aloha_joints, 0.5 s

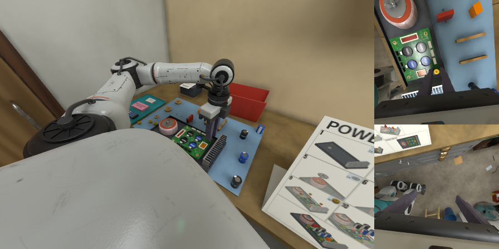R joints 30 117 -7 120 123 -99 24, 275 -416 216, 0 0 -100, 0 -100 0, 128. L joints 85 70 -80 118 -89 96 -28, 391 318 54, 0 0 -100, 97 25 0, 23. Torso joints 363. Base. Head 58 42. Camera 115 70 438, 40 63 -67, 84 -54 0
[1.491, 1.220, -1.392, 2.053, -1.547, 1.675, -0.488, 0.18, 0.521, 2.039, -0.115, 2.087, 2.151, -1.731, 0.411, 1.00, 0.363, 0.000, 0.000, 0.000, 1.004, 0.733]

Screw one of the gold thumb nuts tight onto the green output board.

[1.473, 1.219, -1.378, 2.053, -1.553, 1.678, 0.620, 0.18, 0.525, 2.036, -0.123, 2.092, 2.146, -1.727, 0.413, 1.00, 0.365, 0.000, 0.000, 0.000, 1.002, 0.733]
